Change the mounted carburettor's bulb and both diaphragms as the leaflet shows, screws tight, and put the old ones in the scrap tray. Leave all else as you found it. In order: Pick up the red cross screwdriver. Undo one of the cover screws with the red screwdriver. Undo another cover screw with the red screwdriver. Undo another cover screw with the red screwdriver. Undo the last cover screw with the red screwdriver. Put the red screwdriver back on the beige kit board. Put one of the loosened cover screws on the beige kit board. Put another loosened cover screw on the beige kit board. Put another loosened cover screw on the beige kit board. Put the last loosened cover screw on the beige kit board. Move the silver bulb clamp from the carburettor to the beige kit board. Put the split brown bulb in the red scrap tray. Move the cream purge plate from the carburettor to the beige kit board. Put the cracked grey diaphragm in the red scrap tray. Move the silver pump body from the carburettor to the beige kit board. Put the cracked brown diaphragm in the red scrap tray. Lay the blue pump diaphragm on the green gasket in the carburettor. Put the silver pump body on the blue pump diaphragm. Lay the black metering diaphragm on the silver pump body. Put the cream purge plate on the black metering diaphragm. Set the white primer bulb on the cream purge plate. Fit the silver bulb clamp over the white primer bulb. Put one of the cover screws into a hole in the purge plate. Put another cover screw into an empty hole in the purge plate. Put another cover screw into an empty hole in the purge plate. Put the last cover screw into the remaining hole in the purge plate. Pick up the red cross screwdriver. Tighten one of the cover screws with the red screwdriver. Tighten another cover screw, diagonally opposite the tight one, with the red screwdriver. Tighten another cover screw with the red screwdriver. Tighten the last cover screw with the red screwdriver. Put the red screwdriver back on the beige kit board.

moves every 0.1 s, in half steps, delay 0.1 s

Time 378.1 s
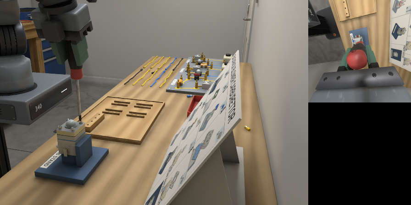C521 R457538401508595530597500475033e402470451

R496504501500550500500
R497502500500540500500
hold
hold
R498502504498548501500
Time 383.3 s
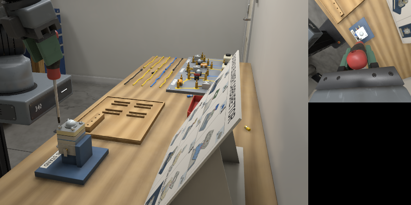C521 R446535394519595525580499440033e395467453

hold
hold
R500502500
R500508500
R500514500
R500514500500502500500
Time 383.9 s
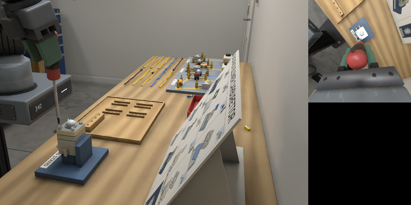C521 R446536394519595525580499440033e395467453

R500508500500520500500
R497504502500540500500
R498502504500552500500
R498502504500558500500
R500502507501578502500
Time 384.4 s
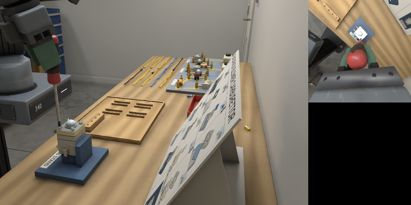C521 R445538395526595518559499419033e392465457

R498502511500602500500
R501502512500616500500
R502502510503616500500
R505502507503612500500
R505502507503602500500
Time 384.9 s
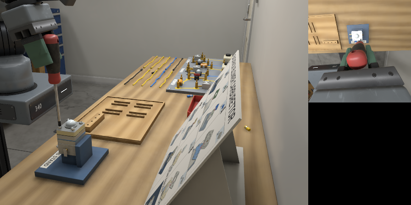C521 R445538397530595489469498405033e386461470

R506502505502598499500
R507502503503600498500
R508502501503600498500
R507502500503602498500
R509502499502604499500
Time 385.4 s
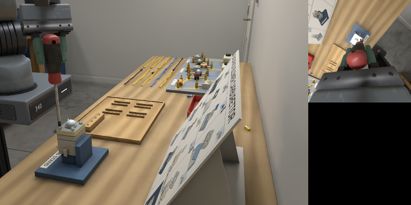C521 R447538398510595470406499465033e388462471

R509502499500608497500
R509502496500614497500
R507502493500618497500
R506502491499620498500
R504502492499620498500
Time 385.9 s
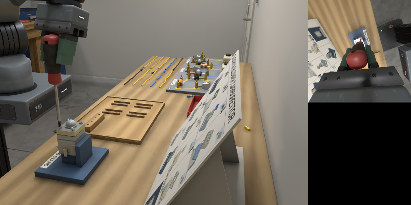C521 R449538397480595477421499562033e400466462

R501502492497618500500
R499502491497620500500
R499502491497618500500
R497502492497620500500
R497502495498614501500
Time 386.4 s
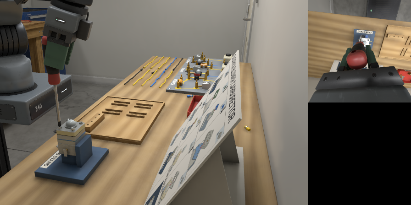C521 R449538395470595506517499599033e407472450

R498494497498574501500
R498484501500524500500
R501484504500462500500
R502492506500410500500
R503500508500384500500
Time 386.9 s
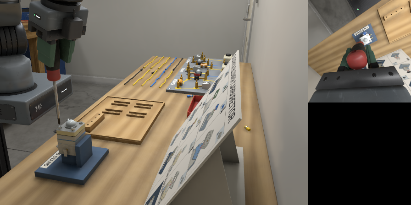C521 R449536395472595513539499592033e406472451

R501498509500380500500
R499498508500380500500
R497498507500378500500
R495498506502380499500
R493498507502380499500
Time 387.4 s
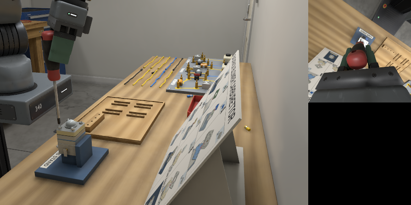C521 R449536397476595480436500577033e398465463

R492500503500380500500
R492500503500380500500
R493498500500384500500
R492498499500394500500
R493500497500398500500
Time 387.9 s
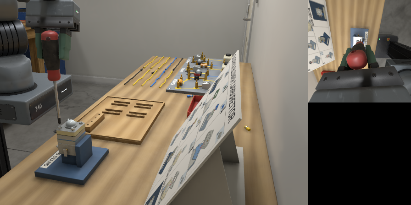C521 R447536398506595469402500481033e387461472

R495500496500400500500
R495498496498398501500
R495500496498398501500
R495500493500398500500
R499500491500392500500
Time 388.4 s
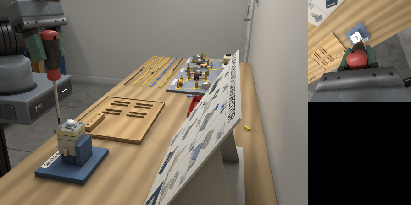C521 R445536397528595486455500411033e386462470

R499500491500384500500
R501500492500380500500
R503500493499378498500
R505500494499380498500
R505500494499380498500
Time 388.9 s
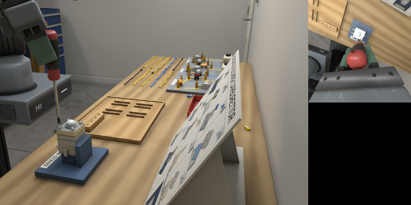C521 R445536395527595517556499417033e393466456

R505502497500404500500
R503504498500438500500
R500508500499470498500
R500514500499492498500
R498514501500522500500
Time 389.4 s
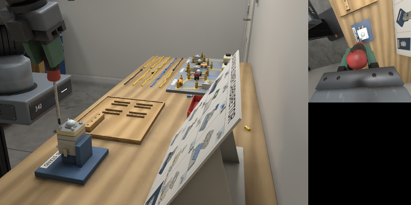C521 R446537394512595529594499465033e397469450

R498506501500548500500
R497502502500544500500
hold
R500502500501506502500
hold
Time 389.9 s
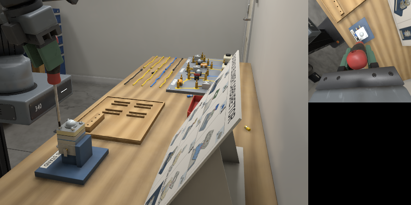C521 R446538394519595525582499443033e395468452

hold
R496502505500546500500
R494502509501594502500
R495502511501616502500
R498502511501618502500
